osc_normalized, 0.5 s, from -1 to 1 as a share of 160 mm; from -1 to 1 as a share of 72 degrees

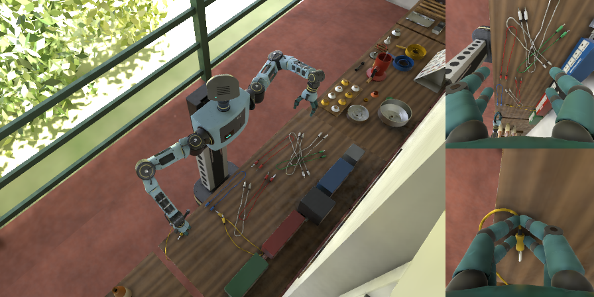R 211 -524 817, -1 5 -100, 96 26 0, 0, tips 19 -5 131, 19 5 132, -19 12 131, -19 -12 131. L 299 410 1135, 4 -25 -97, 98 17 0, 88, tips 19 52 131, 19 -52 131, -19 -52 131, -19 52 131. Base. Camera 824 -714 2594, -40 35 -85, 71 70 -5

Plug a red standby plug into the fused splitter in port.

[0.001, 0.005, -0.002, 0.000, 0.000, 0.000, 1.00, 0.000, 0.000, 0.000, 0.000, 0.000, 0.000, 0.000, 0.000, 0.000, 0.000, 0.000, 0.000, 0.000, 0.000, 0.000, 0.000, 0.000, 0.000, -0.58, 0.000, 0.000, 0.000, 0.000, 0.000, 0.000, 0.000, 0.000, 0.000, 0.000, 0.000, 0.000, 0.000, 0.000, 0.000]
